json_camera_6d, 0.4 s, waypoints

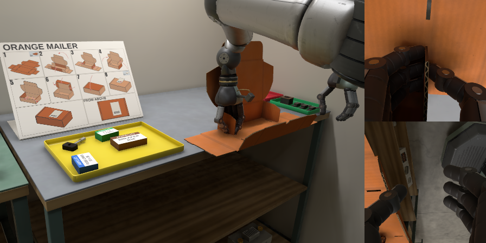R 510 -28 1019, -19 95 23, 62 30 -72, 47, tips 0 -33 145, 23 31 147, 0 31 147, -23 31 147. L 153 25 1004, 3 97 25, -79 18 -59, 0, tips 0 9 141, 23 -9 145, 0 -7 144, -23 -6 141. Base. Camera 367, 5 -94 -33
{"right": {"position": [0.510, -0.028, 1.019], "rotation": [0.760, -0.005, 0.650, 0.621, 0.300, -0.724], "gripper": 0.047, "thumb": [0.000, -0.033, 0.145], "index": [0.023, 0.031, 0.147], "middle": [0.000, 0.031, 0.147], "ring": [-0.023, 0.031, 0.147]}, "left": {"position": [0.153, 0.025, 1.004], "rotation": [0.618, 0.177, -0.766, -0.785, 0.179, -0.593], "gripper": 0.000, "thumb": [0.000, 0.009, 0.141], "index": [0.023, -0.009, 0.145], "middle": [0.000, -0.007, 0.144], "ring": [-0.023, -0.006, 0.141]}, "base": [0.000, 0.000, 0.000]}

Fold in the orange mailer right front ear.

{"right": {"position": [0.494, 0.003, 1.050], "rotation": [0.760, -0.005, 0.650, 0.623, 0.293, -0.725], "gripper": 0.048, "thumb": [0.000, -0.034, 0.145], "index": [0.023, 0.032, 0.147], "middle": [0.000, 0.031, 0.147], "ring": [-0.023, 0.031, 0.147]}, "left": {"position": [0.152, 0.046, 1.006], "rotation": [0.617, 0.138, -0.775, -0.786, 0.166, -0.596], "gripper": 0.000, "thumb": [0.000, 0.004, 0.140], "index": [0.023, -0.006, 0.144], "middle": [0.000, -0.007, 0.144], "ring": [-0.023, -0.007, 0.145]}, "base": [0.000, 0.000, 0.000]}
